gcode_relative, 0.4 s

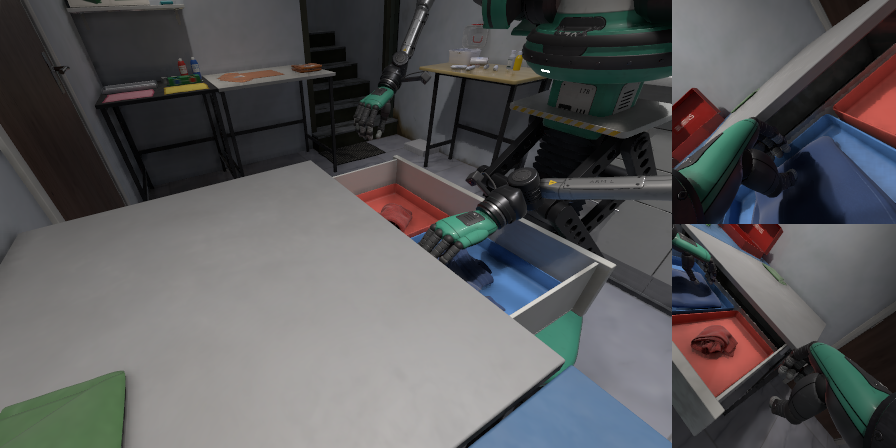R 385 -316 186, 20 10 -97, 87 45 23, 35, tips 15 22 124, 21 72 125, 4 72 125, -13 73 121, -28 75 109. L 485 125 68, 39 -2 -92, -92 5 -39, 26, tips 15 -26 124, 21 -67 125, 4 -67 125, -12 -67 122, -27 -70 109. Base. Camera 811 483 487, -28 -77 -57, -93 37 -5

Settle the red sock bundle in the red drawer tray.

T2 G91 G1 X-17.4 Y6.3 Z24.1 A0.2 B4.8 C1.6 S26.4
